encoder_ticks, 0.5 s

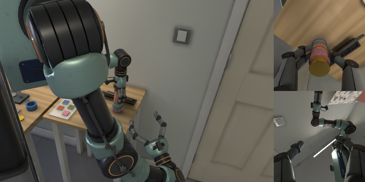R joints 9 4 39 112 -110 131, 361 -64 214, 0 90 43, -98 7 -17, 85, tips 0 -52 146, 12 51 146, -12 51 147. L joints -3 1 96 0 -95 -94, 391 247 88, -4 2 -100, 7 100 2, 35, tips 0 28 145, 12 -25 146, -12 -23 146. Torso joints 871. Base. Camera 4 -591 804, 41 70 -58, 88 -46 7
2148,2090,2487,3320,797,3535,85,0,-52,146,12,51,146,-12,51,147,2012,2058,3138,2045,970,976,35,0,28,145,12,-25,146,-12,-23,146,871,0,0,2048

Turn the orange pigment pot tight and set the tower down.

2151,2089,2482,3319,797,3534,86,0,-52,146,12,50,146,-12,51,147,2016,2058,3113,2046,991,976,20,0,-2,133,12,-2,138,-12,-1,137,871,0,0,2048
